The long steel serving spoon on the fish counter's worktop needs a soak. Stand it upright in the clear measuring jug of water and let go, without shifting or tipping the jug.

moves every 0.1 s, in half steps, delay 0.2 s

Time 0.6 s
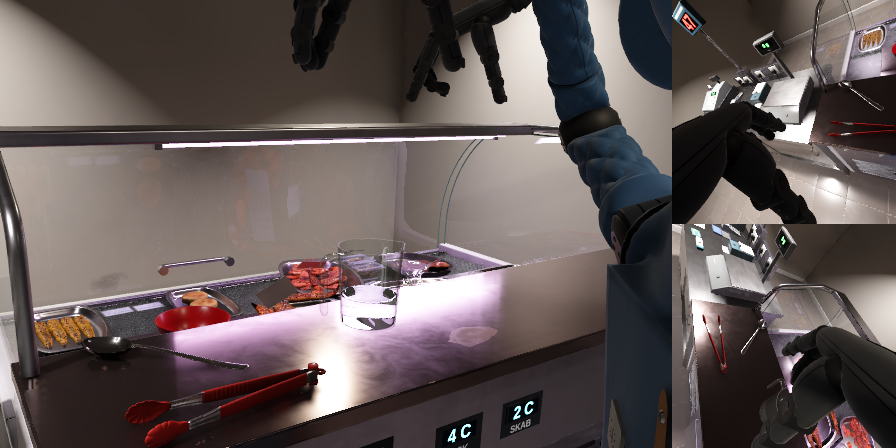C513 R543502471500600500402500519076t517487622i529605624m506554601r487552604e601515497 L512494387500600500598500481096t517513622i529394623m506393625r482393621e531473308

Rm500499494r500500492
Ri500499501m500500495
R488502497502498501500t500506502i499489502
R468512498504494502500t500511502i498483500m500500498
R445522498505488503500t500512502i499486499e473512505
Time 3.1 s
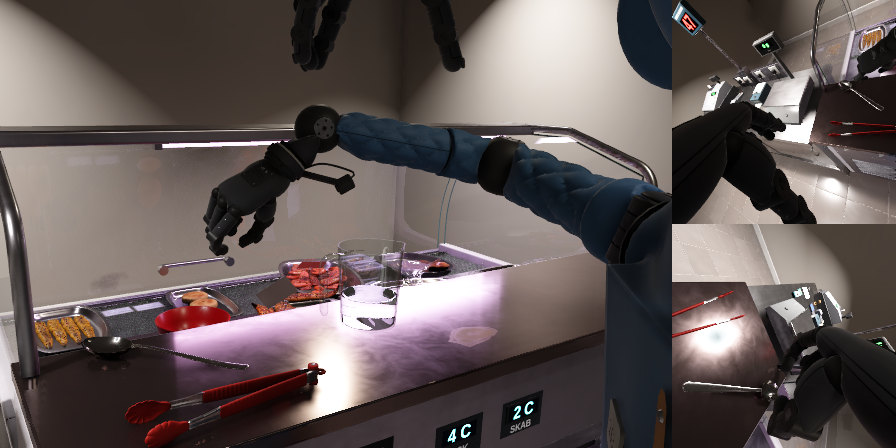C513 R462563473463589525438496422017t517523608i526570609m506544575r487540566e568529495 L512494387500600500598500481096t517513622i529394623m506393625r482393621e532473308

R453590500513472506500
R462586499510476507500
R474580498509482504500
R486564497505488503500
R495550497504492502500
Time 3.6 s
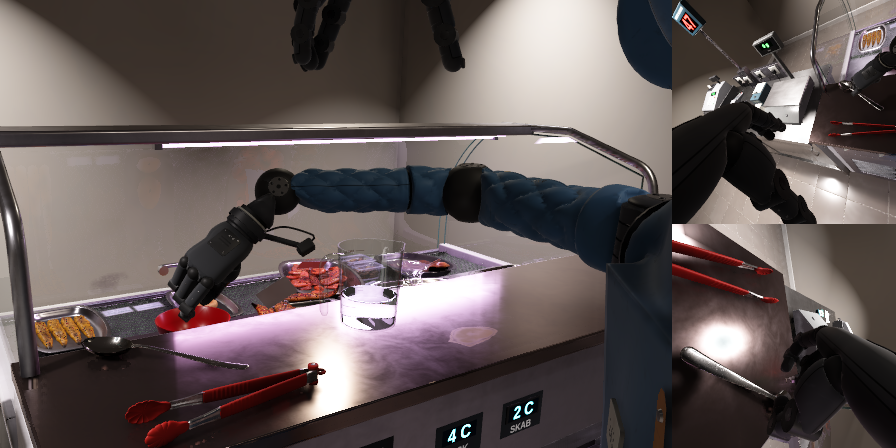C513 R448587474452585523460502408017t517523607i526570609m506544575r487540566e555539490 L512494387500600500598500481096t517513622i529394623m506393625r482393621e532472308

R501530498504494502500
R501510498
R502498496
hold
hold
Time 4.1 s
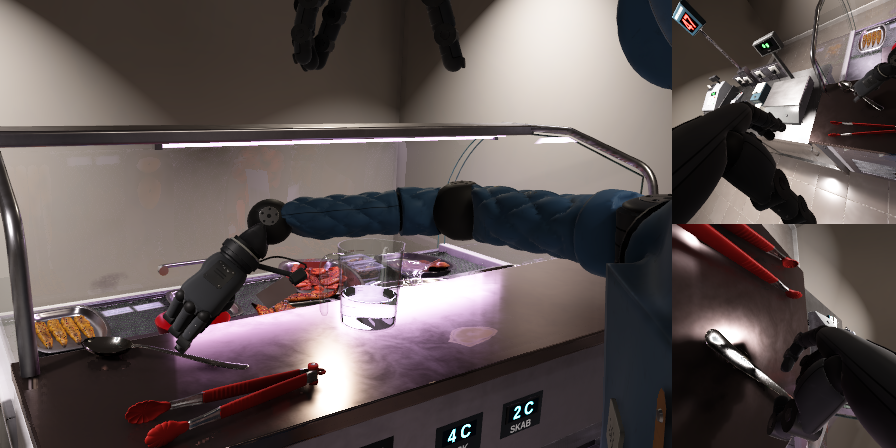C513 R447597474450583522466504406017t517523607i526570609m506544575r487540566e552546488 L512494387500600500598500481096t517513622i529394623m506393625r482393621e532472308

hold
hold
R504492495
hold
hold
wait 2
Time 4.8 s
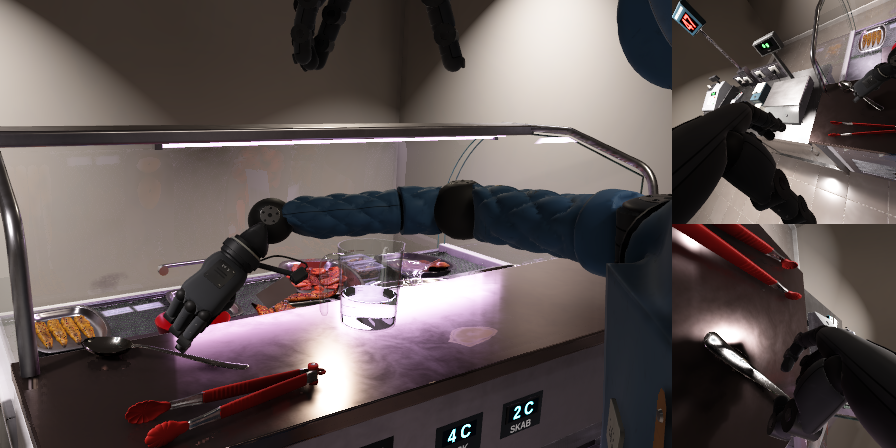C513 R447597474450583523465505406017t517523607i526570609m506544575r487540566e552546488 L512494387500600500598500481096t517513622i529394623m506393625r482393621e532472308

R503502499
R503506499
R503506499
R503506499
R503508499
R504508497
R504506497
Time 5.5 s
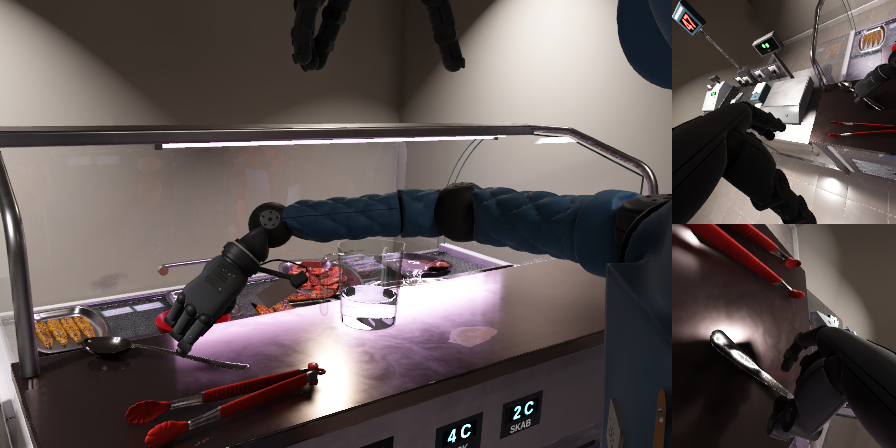C513 R447599474450583523465504406017t517523607i526570609m506544575r487540566e552547488 L512494387500600500598500481096t517513622i529394623m506393625r482393621e532472308

R504506497e495500497
R503506499e495500497
R502506496e497504496
R502506496
R502506496
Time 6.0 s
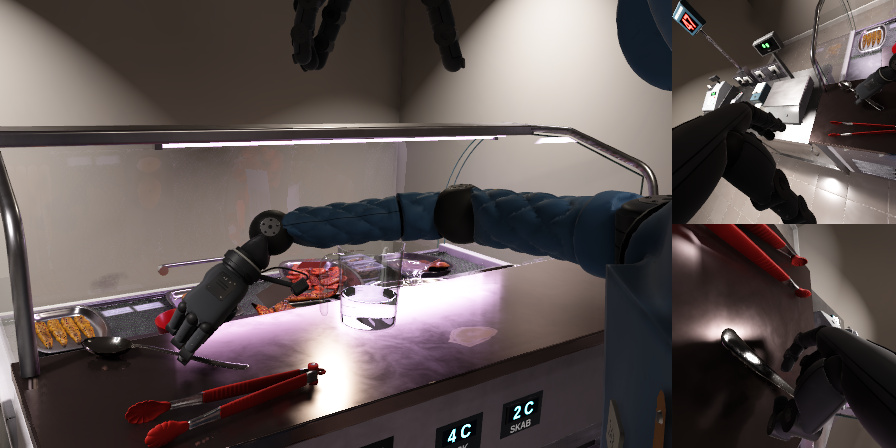C513 R447602475450583523465504406017t517523607i526570609m506544575r487540566e552547488 L512494387500600500598500481096t517513622i529394623m506393625r482393621e532473308

R501508498
R502508496
R504506497
R504508497
R503512499500500500500
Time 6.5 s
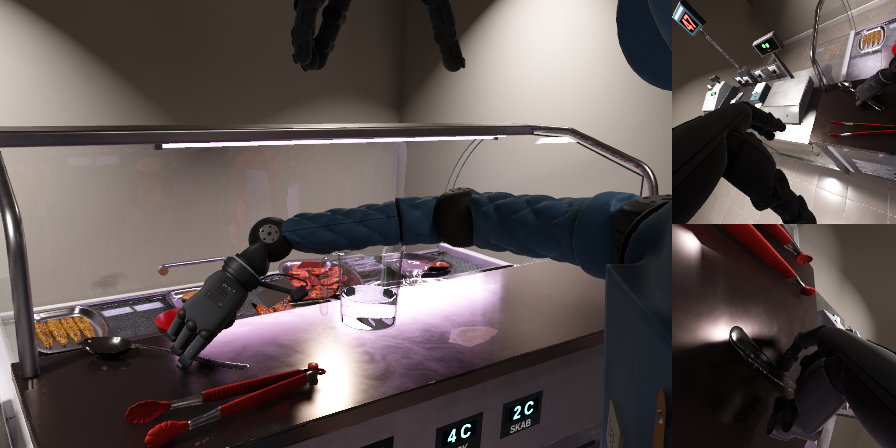C513 R447605474450583523465504406017t517523607i526569609m506544575r487540566e552549487 L512494387500600500598500481096t517513622i529394623m506393625r482393621e532473308

R503496499i500501501
hold
Ri500501501
hold
hold
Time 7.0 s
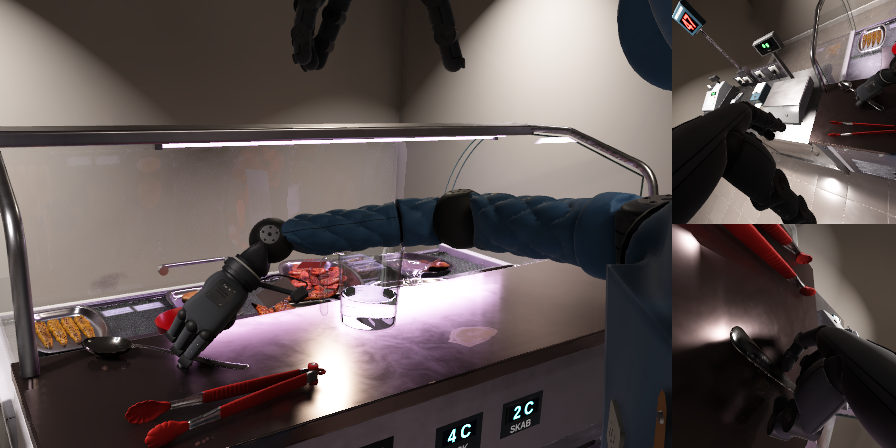C513 R447605474449583522465504406017t517523607i526569609m506544575r487540566e552549487 L512494387500600500598500481096t517513622i529394623m506393625r482393621e532473308

hold
Rt500504500i499496500
Rt500505500
Ri499495500
Ri499495500
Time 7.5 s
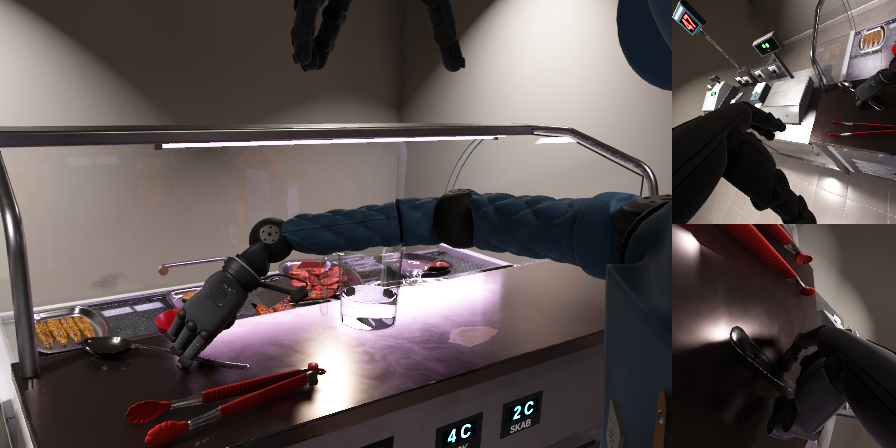C513 R447605474449583522465504406015t517525607i526568609m506544575r487540566e552549488 L512494387500600500598500481096t517513622i529394623m506393625r482393621e532473308

hold
Rt500501500i499495500
Rt500502500i500495500
Rt500503500i500495500
Rt500503500i500495500
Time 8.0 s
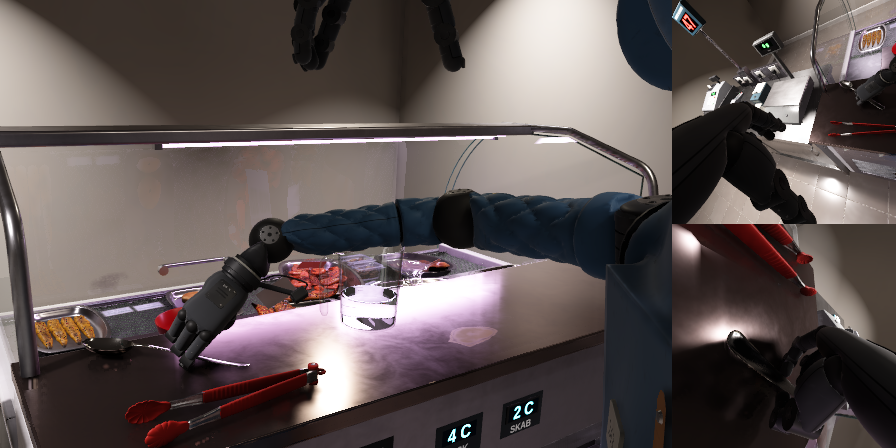C513 R447605475449583522465504406007t517528607i525561609m506544575r487540566e552549488 L512494387500600500598500481096t517513622i529394623m506393625r482393621e532473308

Rt500503500i500495500
Rt500504500i500495500
Rt500501499i500498499
R504496497t502509495i500492494m500500498r500500498
Rt503517491i499486489m500500497r500500497
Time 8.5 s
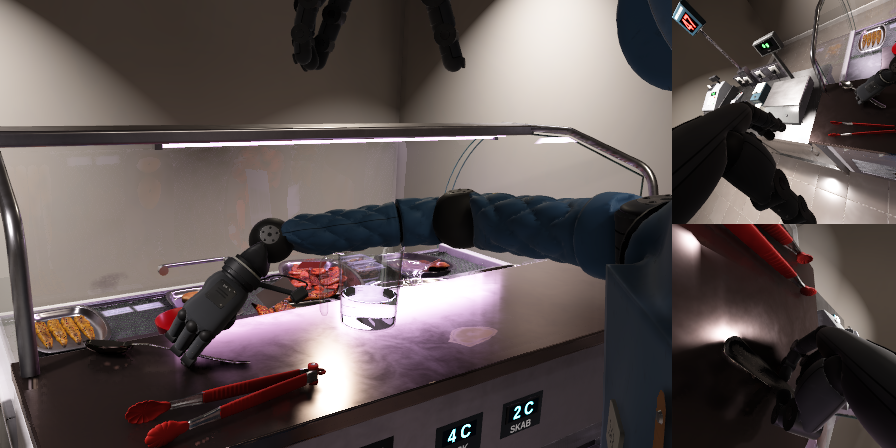C513 R447605475449583522465504406001t517532608i525555610m506544575r487540566e552549488 L512494387500600500598500481096t517513622i529394623m506393625r482393621e532473308

Rt504520490i499484488
Rt502512495i499491495m500500497r500500497
Rt502508497i499492497m500500497r500500497
Rt502503500i500495499m500500497
Rm500500497r500500497
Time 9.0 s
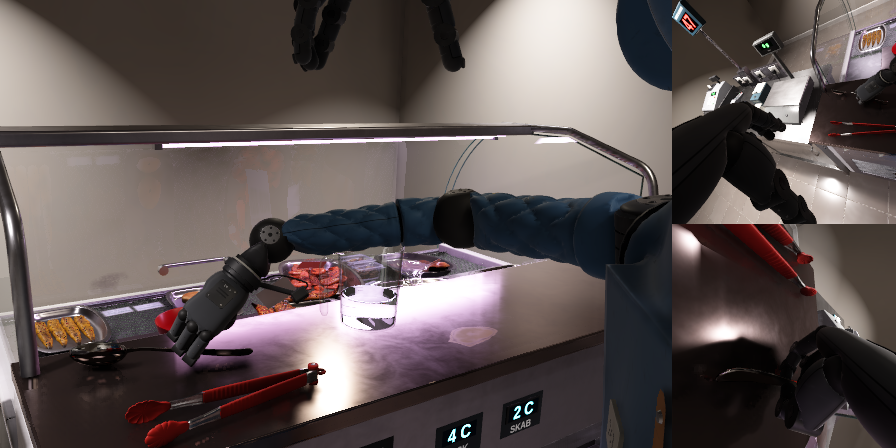C513 R447605475449583522465504406000t516539604i524550606m506544571r487540563e552549488 L512494387500600500598500481096t517513622i529394623m506393625r482393621e532473308

R505492498501502498500t503503499i500496498m500500497
R513480495499506493500t502502499i500497498m500500497r500501497
R521466494499510488500i500498498m500500497
R528456494499516484500t502502499i500498499m500500497r500501498
R537444493500522482500t502504499i500496499r500501499
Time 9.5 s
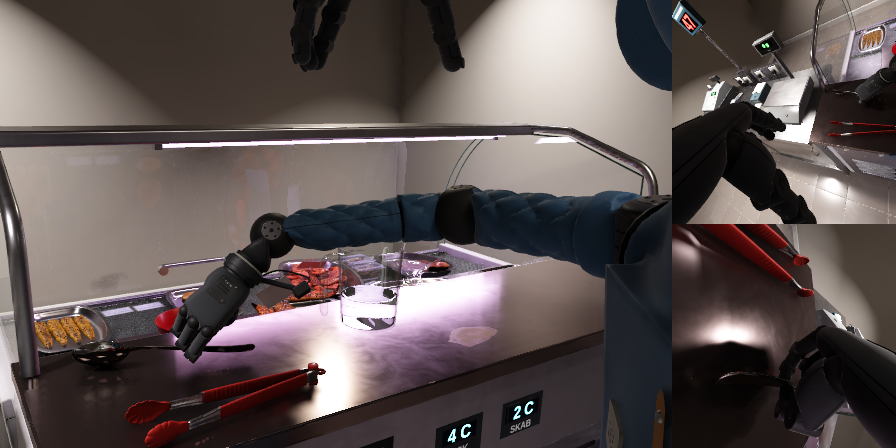C513 R449602474453585523463505407000t516537606i524550607m506544567r487541559e553548488 L512494387500600500598500481096t517513622i529394623m506393625r482393621e532473308

R551434492500520482500m500501498r500501499
R561426490499514479500t502505499i500495498r500501499e527452513
R566424488497506474500t502506498i499494497r500501499e519454507
R562428488497502470500t503506497i500493495
R549444491496500467500t503507497
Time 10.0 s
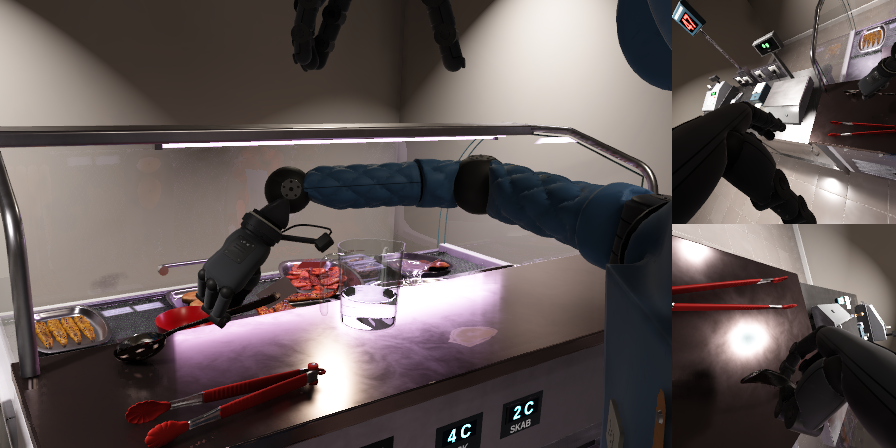C513 R462586473473592529451512414000t516538607i524550608m506545563r486542557e559536492 L512494387500600500598500481096t517513622i529394623m506393625r482393621e532473308

R537454492495500464500t503508496i499492494
R533460492494500462500
R533462492493500463500
R533460492493502468500
R530454493493510474500
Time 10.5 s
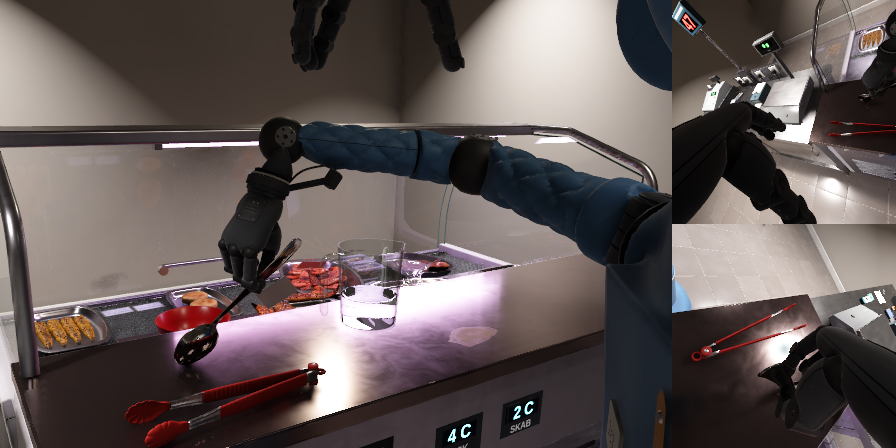C513 R475574471504597525456524413000t516538606i524549608m506545563r486543556e557528490 L512494387500600500598500481096t517513622i529394623m506393625r482393621e532473308

R528444498491522487500e505480498
R525438503488530497500e529478510
R525440508488534501500
R522446509488534501500
R519452511489534499500
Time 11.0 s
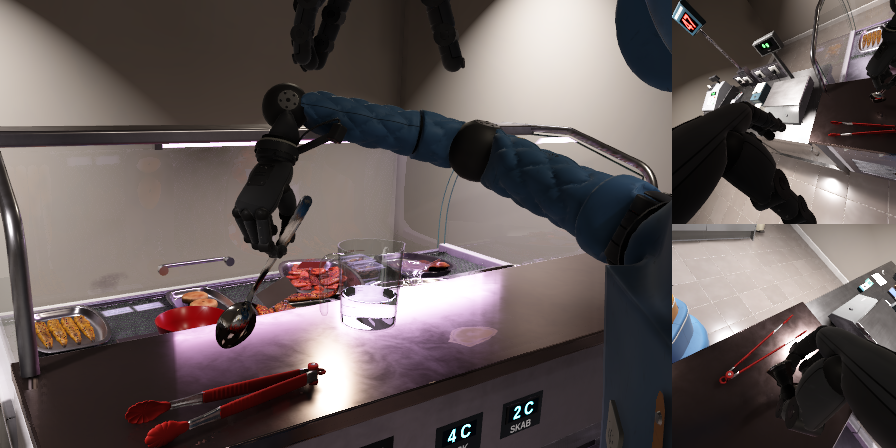C513 R483560471522597513445523420000t515539606i524549608m506545563r486543556e557523488 L512494387500600500598500481096t517513622i529394623m506393625r482393621e532473308

R516454512489534499500
R518458513488534501500
R519460516488534501500
R518462518488534501500
R516464517488534501500
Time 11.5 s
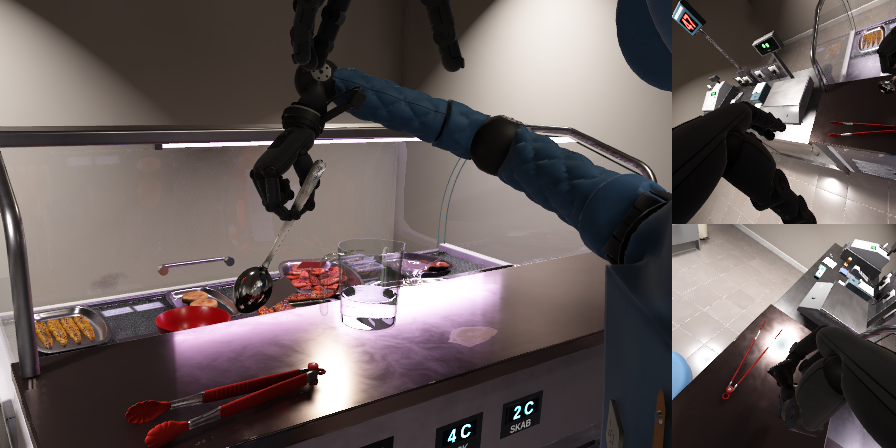C513 R488548475523597495421515440000t515539606i524549608m506545563r486543556e566521492 L512494387500600500598500481096t517513622i529394623m506393625r482393621e532473308

R518466518489534499500
R517466520489534499500e530496508
R517468520488534501500e531498509
R517470520488534501500e527502509
R519472520488534501500e527504509
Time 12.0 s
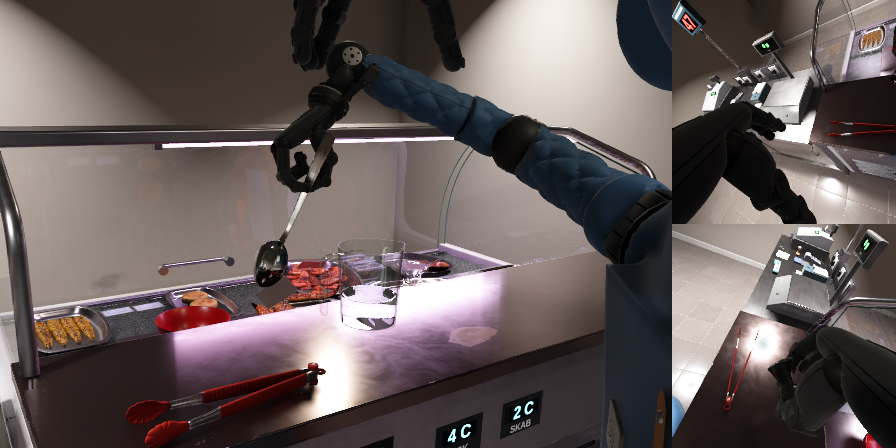C513 R492539480518596477406510467000t515539606i524549608m506545563r486543556e575521496 L512494387500600500598500481096t517513622i529394623m506393625r482393621e532473308

R518474522488534501500e530506508
R518474522489534499500t504507497i499491494e526506506
R518474522489534499500t504509497i499490493e524504505
R519476520488534501500
R521478521488534501500
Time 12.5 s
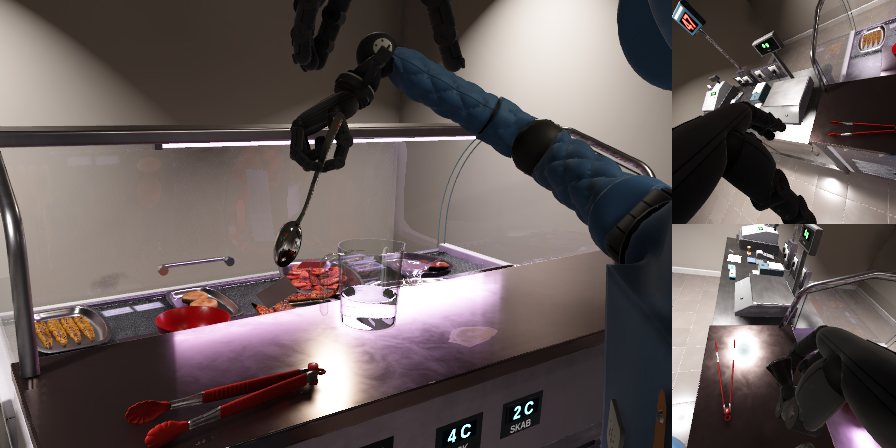C513 R496533486508592462400508499000t515538606i524549608m506545563r486543556e584522498 L512494387500600500598500481096t517513622i529394623m506393625r482393621e531473308

R520478523488534501500
R520478523489534499500
R522478524489534499500
R522480524489534499500
R523482525488534501500
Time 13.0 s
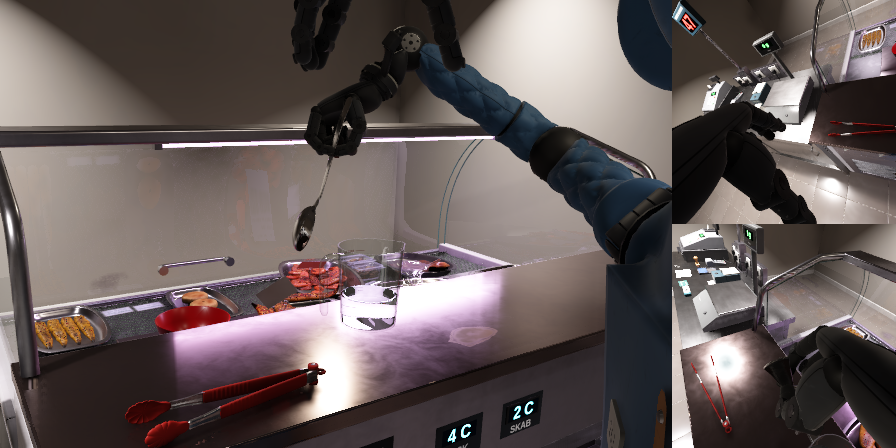C513 R501527493493587451405510530000t515539607i524549608m506545563r486543556e591525499 L512494387500600500598500481096t517513622i529394623m506393625r482393621e532473308

R526484524488534501500
R526484524489532499500
R525484526489534499500
R528486525489534499500
R530486526488534501500
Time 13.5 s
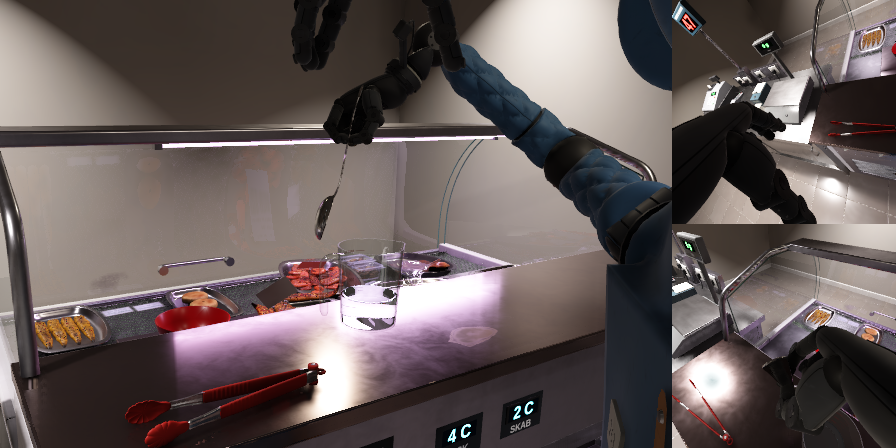C513 R506524500477581447420515558000t515539607i524549608m506545563r486543556e598529500 L512494387500600500598500481096t517513622i529394623m506393625r482393621e531473308

R532488527488534501500t505509496
R534490526489534499500
R538492527489534499500
R539494526489532499500
R541496525491528500500
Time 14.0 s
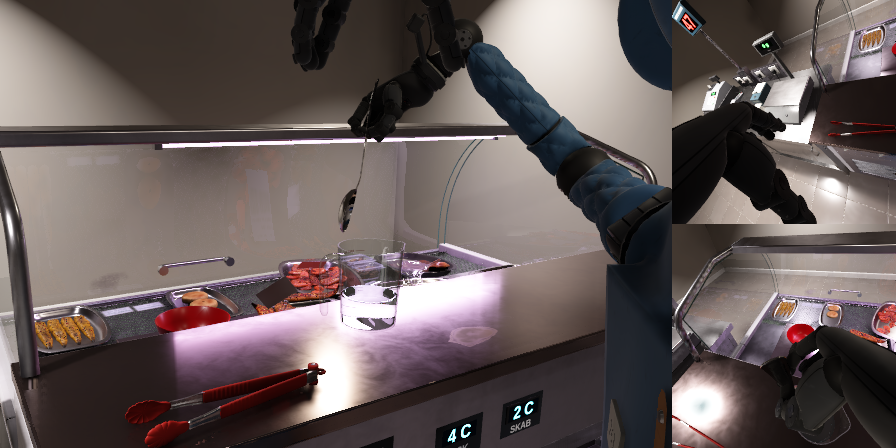C513 R514521508459575448442523579000t516539607i524549608m506545563r486543556e604533501 L512494387500600500598500481096t517513622i529394623m506393625r482393621e531473308

R539496521493524501500
R532498516494520499500
R524498510496514500500
hold
hold
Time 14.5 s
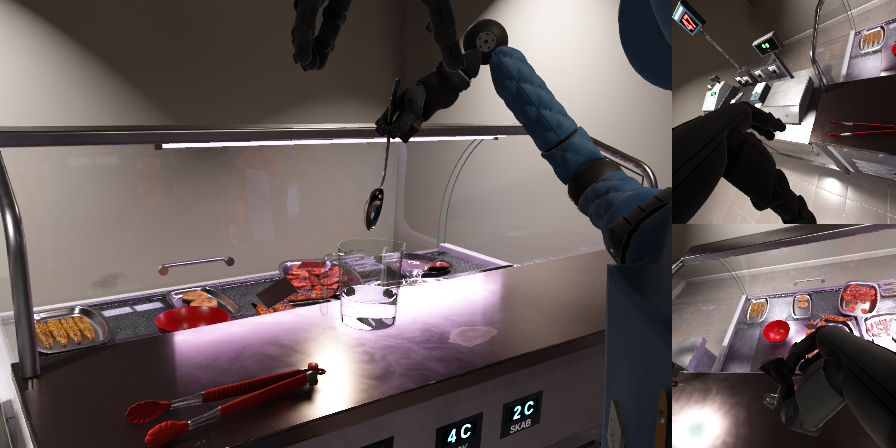C513 R523521515447571454463529588000t516539607i524549608m506545563r486543556e609537500 L512494387500600500598500481096t517513622i529394623m506393625r482393621e531473308

R502496496
hold
R502502496
R502516496500498500500
R502530496500496500500
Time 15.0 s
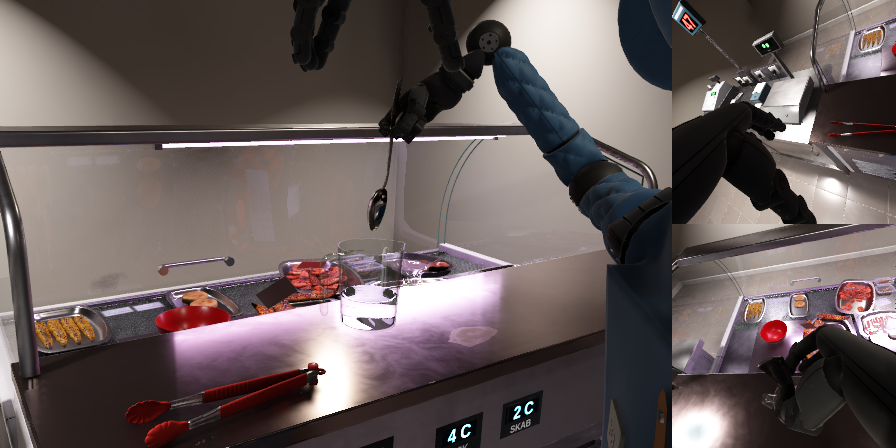C513 R524521515446571454464529588000t516539607i524549608m506545563r486543556e609538500 L512494387500600500598500481096t517513622i529394623m506393625r482393621e531473308

R502540496499496502500
R504548495501496503500e519536494
R509556495502496501500e521544493
R510562494500496500500
R511566492
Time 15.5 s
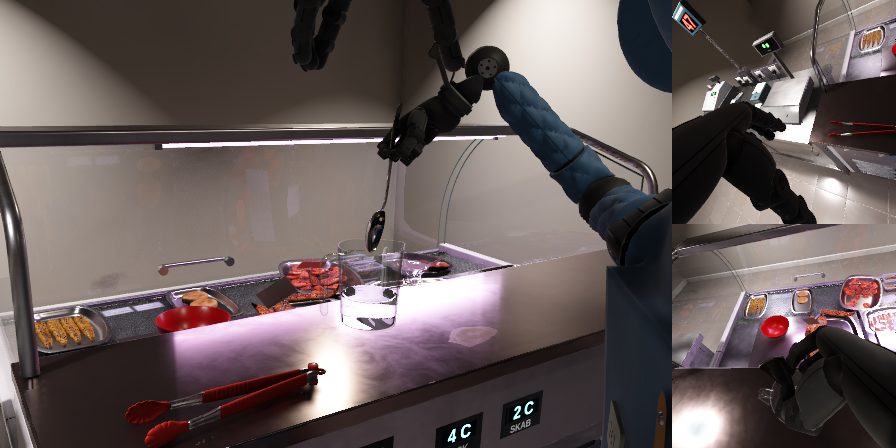C513 R524533515447571453461529587000t516539607i524549608m506545563r486543556e614544500 L512494387500600500598500481096t517513622i529394623m506393625r482393621e531473308

R513570491500500500500
R515564492
R516556490
R516550490e523532485
R514542489e520528486
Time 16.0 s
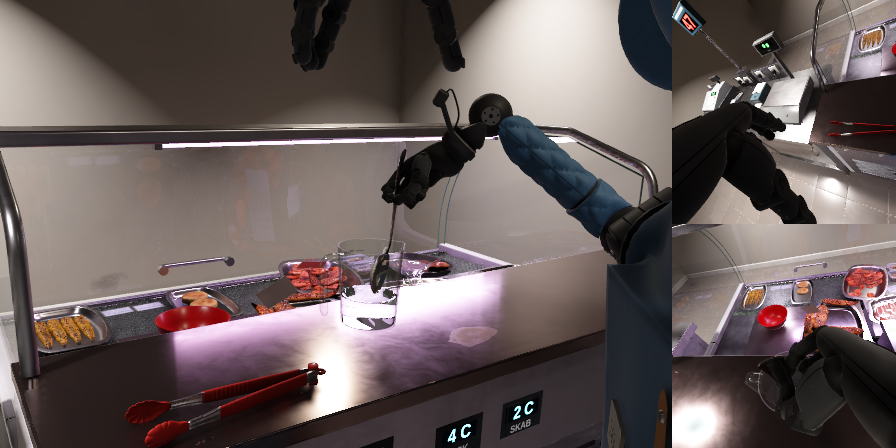C513 R527551514448570452459529587000t516539607i524549608m506545563r486543556e622556496 L512494387500600500598500481096t517513622i529394623m506393625r482393621e531473308

R512532490e515524487
R510524494
R506516496
R504512497
hold
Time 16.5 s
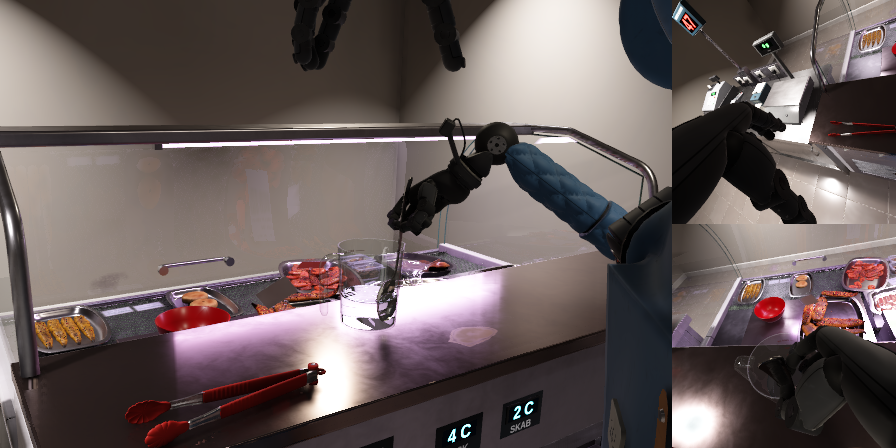C513 R530562512448570452459529587000t516539607i524549608m506545563r486543556e628563492 L512494387500600500598500481096t517513622i529394623m506393625r482393621e531473308

hold
hold
hold
Rt503505498i499493496
Rt501501499i500499499
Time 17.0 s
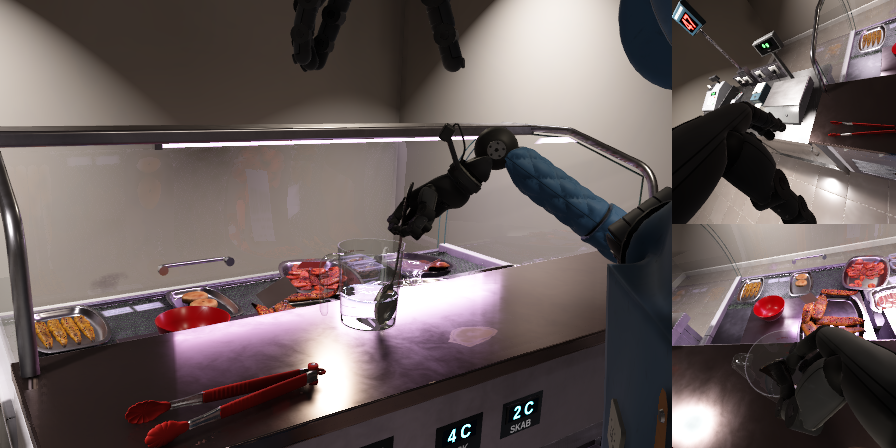C513 R530563512448570452459529587000t516539607i524549608m506545563r486543556e628564491 L512494387500600500598500481096t517513622i529394623m506393625r482393621e531473308

Rt500499500i500501500
Rt500498500i500501500
Rt500498500i500502500
Rt500497500i500502500
Rt501492501i501510499m500499503r500499503
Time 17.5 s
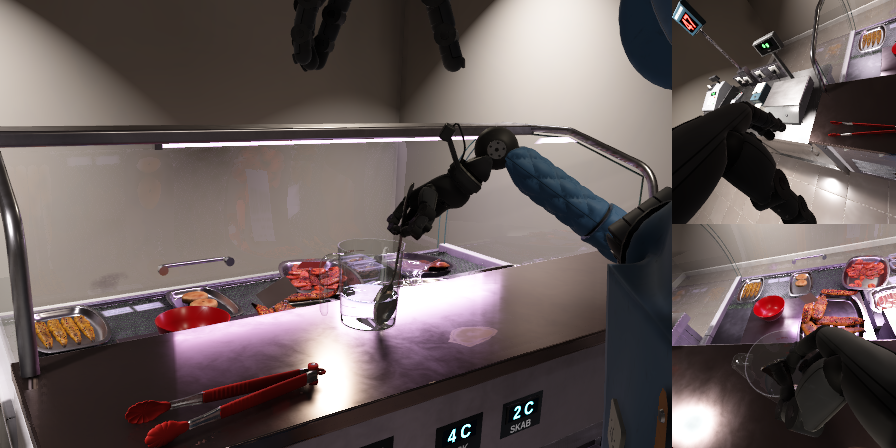C513 R530563512448570452459529587000t515537607i524551609m506545563r486543556e628564491 L512494387500600500598500481096t517513622i529394623m506393625r482393621e531473308

Rt501487501i501516499m500499507r500499505
Rt502484501i502518500m500499508r500499505
Rt501485502i501516501m500499507r500499505
Rt501491500m500500505r500499505
Rt500497499r500499505
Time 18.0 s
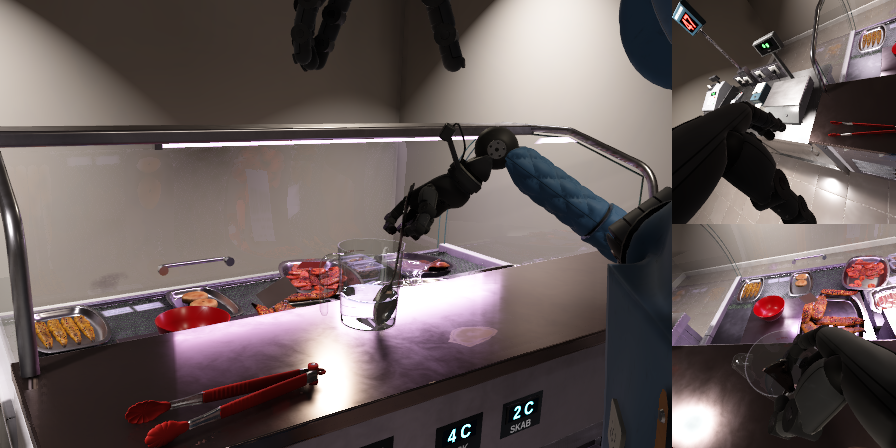C513 R530563512448570452459529587018t517522608i526569609m506544570r487542561e628564491 L512494387500600500598500481096t517513622i529394623m506393625r482393621e531473308

hold
Rm500500501
hold
hold
hold
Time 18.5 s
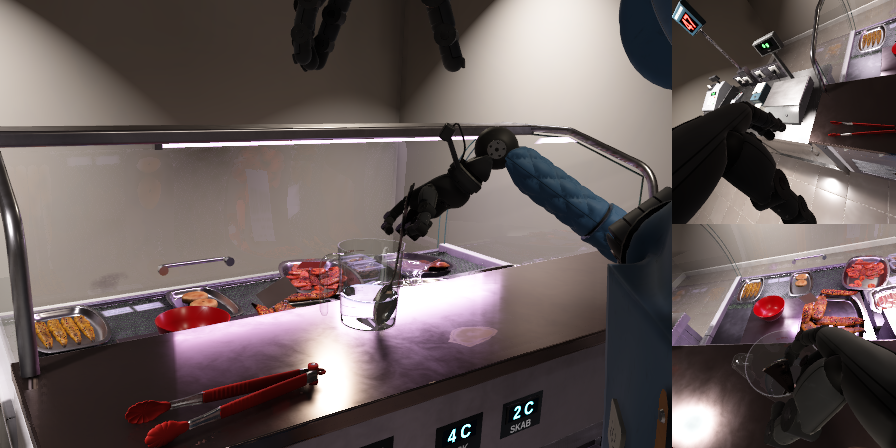C513 R530563512448570452459529587027t517517608i527576609m506544575r487540567e628564491 L512494387500600500598500481096t517513622i529394623m506393625r482393621e531473308

hold
R504496500
R510496512
R517494524
R525488535
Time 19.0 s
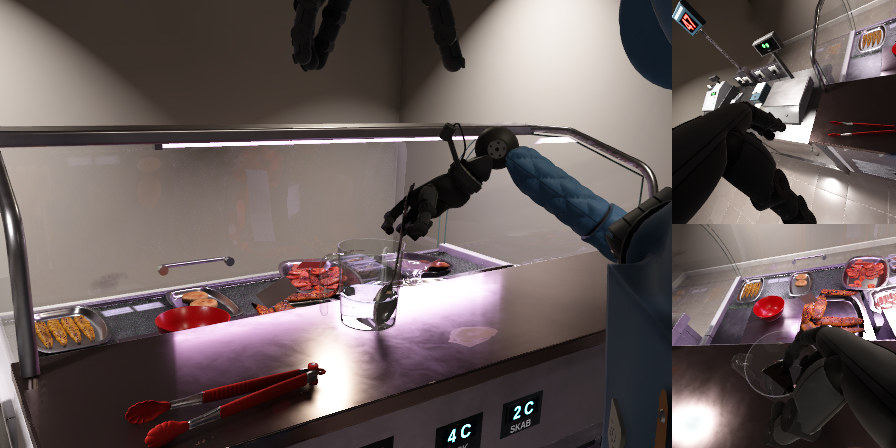C513 R530563512448570452459529587027t517517608i527576609m506543575r487540567e628564491 L512494387500600500598500481096t517513622i529394623m506393625r482393621e531473308

R530480544
R534468550e490494506
R534460550e484490510
R528454543
R522456533
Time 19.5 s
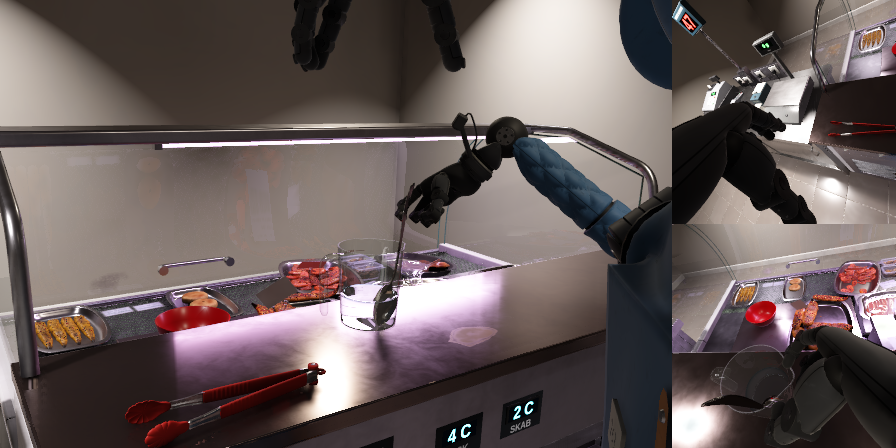C513 R537558524448570452459529587027t517517608i527576609m506543575r487540567e628563492 L512494387500600500598500481096t517513622i529394623m506393625r482393621e531473308

R518462522
R514472513
hold
R503494499
hold
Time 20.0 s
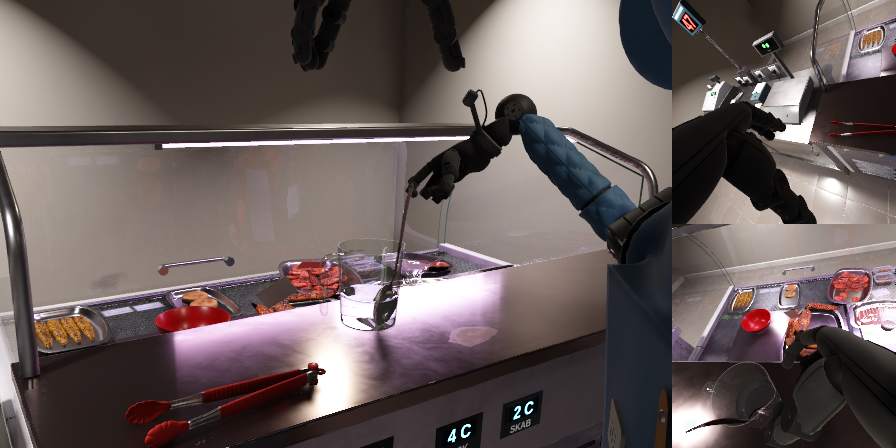C513 R542549532448570452459529587027t517517608i527576609m506543575r487540567e625558495 L512494387500600500598500481096t517513622i529394623m506393625r482393621e531473308

hold
hold
hold
hold
hold
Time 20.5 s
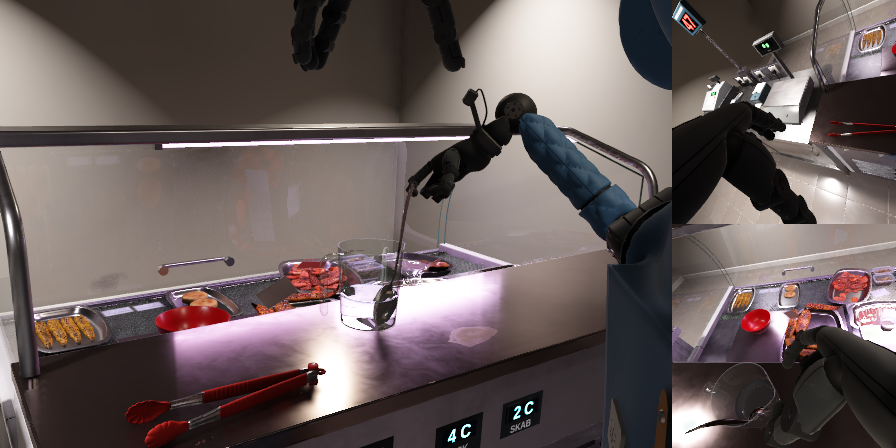C513 R542549532448570452459529587027t517517608i527576609m506543575r487540567e624558495 L512494387500600500598500481096t517513622i529394623m506393625r482393621e531473308

hold
hold
hold
hold
hold
